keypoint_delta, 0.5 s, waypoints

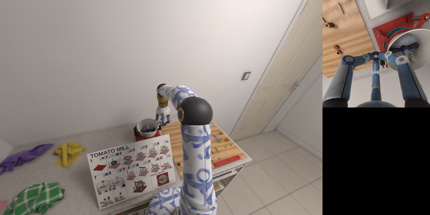R 11 516 552, 0 100 0, -84 0 55, 13, tips 0 -15 145, 13 7 145, -12 6 145. Base. Camera 1621, 0 57 82, 100 0 0

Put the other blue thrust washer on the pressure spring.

R394483520486501506508501492t500502499i496499499m503499498 B500500500
